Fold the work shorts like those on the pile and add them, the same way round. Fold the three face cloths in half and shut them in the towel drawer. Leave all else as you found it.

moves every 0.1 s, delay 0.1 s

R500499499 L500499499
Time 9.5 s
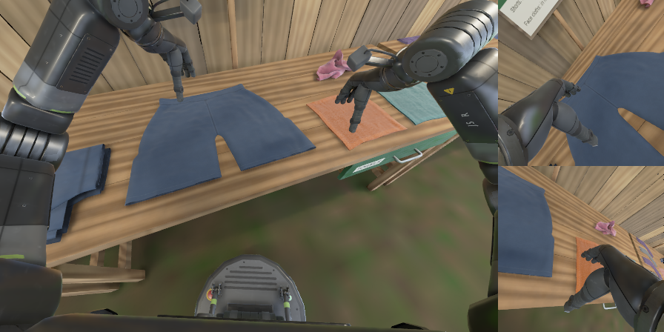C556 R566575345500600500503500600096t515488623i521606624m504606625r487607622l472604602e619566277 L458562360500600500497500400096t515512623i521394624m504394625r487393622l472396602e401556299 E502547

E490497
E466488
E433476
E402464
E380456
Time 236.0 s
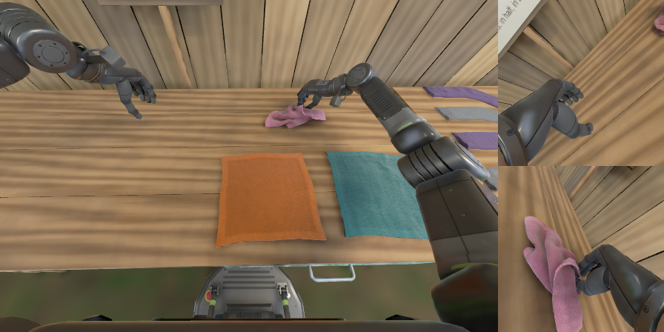C556 R556608398489596526423476559008t515535625i521557626m504558626r487558622l472560609e596571297 L425577354500600500483500401057t515489624i521417625m504417625r488417621l472415609e375531265 E500547

Rt500506499i500493499m500494499r500495500l500495500
Rt500506500m500494500r500495500l500495500
Rt500507500i500494499m500495500r500495500l501495500
Ri500494498m500495500r500495500l501494500
Rt501512496i499492497m500497498r500495500
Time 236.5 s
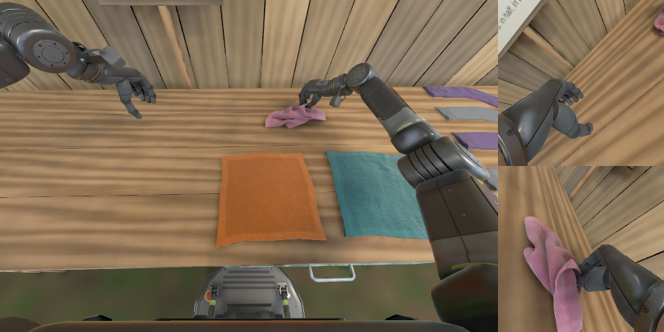C556 R556608398489596526423476559000t515537626i521553626m504551626r487551622l472552609e596571297 L425577354500600500483500401057t515489624i521417625m504417625r488417621l472415609e375531265 E500547

Rt503528488i498484493m501493496
Rt505542478i497477489m501490494
Rt506546474i497476487m501489494
R501497498t506545475
R500491498m501495497
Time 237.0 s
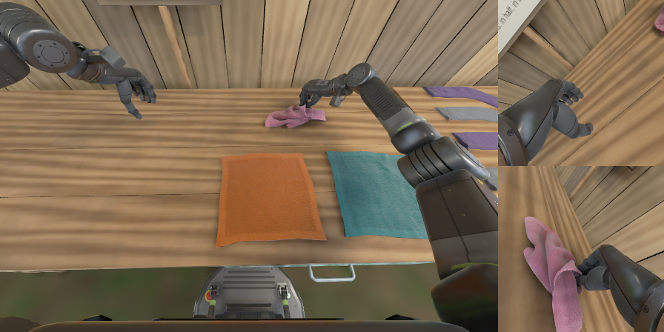C556 R556608398489596526423476559000t514542625i522552626m504544622r487547622l473549609e596571297 L425577354500600500483500401057t515489624i521417625m504417625r488417621l472415609e375531265 E500547

R500485497t506539477i495474487
R499482497m500494497e503489501
R499482496
R499481497
R499484497
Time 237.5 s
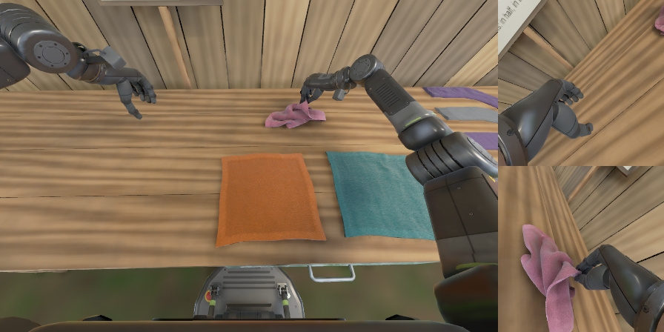C556 R556601397490596526423476559000t516543624i524552626m507544623r487547622l473549609e598568297 L425577354500600500483500401057t515489624i521417625m504417625r488417621l472415609e375531265 E500547

R499488498
R500494498
hold
hold
hold
R499488498499500500500
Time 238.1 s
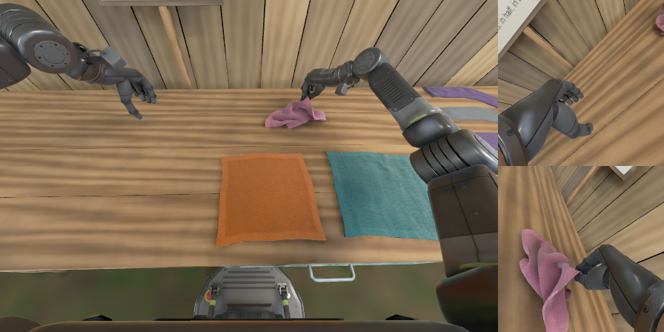C556 R556598397489596526423476559000t516543624i524552626m507544623r487547622l473549609e599566297 L425577354500600500483500401057t515489624i521417625m504417625r488417621l472415609e375531265 E500547

R498476497499501500500
R496462495498502500500
R494456492498503499500
R492451491498503499500
R491452490497504500500
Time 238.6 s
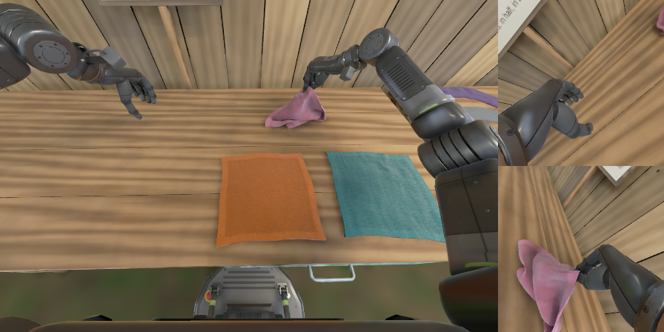C556 R554586395490597524425477562000t516543624i524552626m507544623r487547622l473549609e599560298 L425577354500600500483500401057t515489624i521417625m504417625r488417621l472415609e375531265 E500547

R490453488497505501500e501474500
R488455486498506501500
R487456485499507501500
R484457483499508502500
R482458481498508502500
